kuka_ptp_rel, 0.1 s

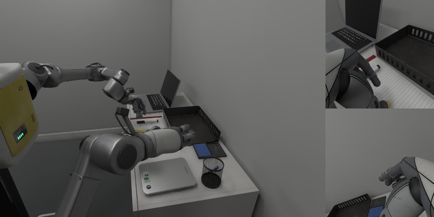R joints 25 43 -7 134 50 -63 89, 609 -169 1067, 20 90 -40, 98 -20 3, 104, tips 9 -10 133, 25 112 135, 7 113 135, -11 113 131. L joints 50 64 -46 127 -141 102 -45, 567 263 892, 40 -25 -88, -43 -90 7, 16, tips 16 -28 123, 18 -73 124, 7 -47 80, -11 -44 71. Torso joints 648. Camera 496 -673 1393, 17 88 -44, 98 -18 0

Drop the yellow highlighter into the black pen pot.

L: PTP_REL {A1 -1.00, A2 -0.15, A3 -1.18, A4 -0.61, A5 -0.72, A6 0.52, A7 0.48}
L: GRIP(16.2)
